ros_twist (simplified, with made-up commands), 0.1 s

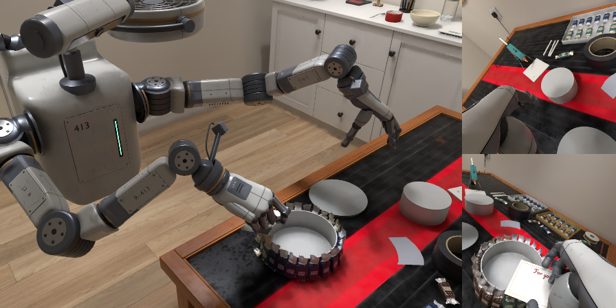R 490 175 861, 1 38 -93, 91 38 17, 34, tips 15 13 111, 15 79 110, 6 44 69, -10 41 61, -21 40 55. L 490 523 907, 3 -10 -99, -65 -76 6, 96, tips 15 12 123, 21 -106 124, 4 -106 125, -13 -107 122, -28 -104 102. Camera 932 -272 1423, -65 53 -54, 63 78 0

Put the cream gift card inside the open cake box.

right_twist: {linear: {x: 0.062, y: 0.158, z: -0.014}, angular: {x: -0.07, y: -0.28, z: 0.61}}
right_gripper: {position: 0.019}
right_thumb: {thumb_x: 0.000, thumb_y: 0.000, thumb_z: 0.000}
right_index: {index_x: 0.000, index_y: 0.000, index_z: 0.000}
right_middle: {middle_x: 0.000, middle_y: 0.000, middle_z: 0.000}
right_ring: {ring_x: 0.000, ring_y: 0.000, ring_z: 0.000}
right_little: {little_x: 0.000, little_y: 0.000, little_z: 0.000}
left_twist: {linear: {x: 0.000, y: 0.000, z: 0.000}, angular: {x: 0.00, y: 0.00, z: 0.00}}
left_gripper: {position: 0.096}
left_thumb: {thumb_x: 0.000, thumb_y: 0.000, thumb_z: 0.000}
left_index: {index_x: 0.000, index_y: 0.000, index_z: 0.000}
left_middle: {middle_x: 0.000, middle_y: 0.000, middle_z: 0.000}
left_ring: {ring_x: 0.000, ring_y: 0.000, ring_z: 0.000}
left_little: {little_x: 0.000, little_y: 0.000, little_z: 0.000}
